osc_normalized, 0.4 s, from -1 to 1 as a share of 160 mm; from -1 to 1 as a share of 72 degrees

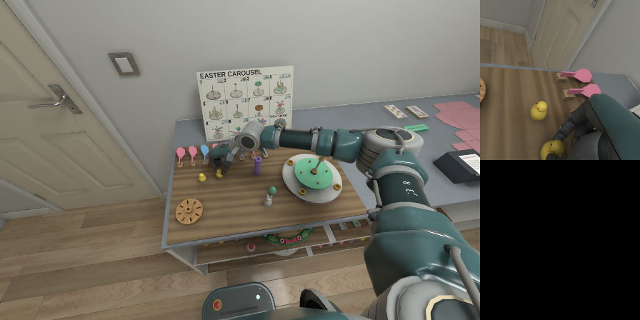R 526 7 58, -16 12 -98, 61 79 0, 5, tips 15 32 124, 16 59 125, 7 43 70, -9 40 62, -21 39 56. Base. Camera 129 -15 618, 61 -9 -79, -15 -99 0

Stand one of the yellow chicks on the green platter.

[0.000, -0.383, 0.370, 0.000, 0.000, 0.000, 1.00, 0.006, -0.002, 0.001, 0.000, 0.000, 0.000, 0.001, 0.001, -0.020, -0.002, -0.001, -0.019, -0.002, 0.000, -0.015, 0.000, 0.000, 0.000]
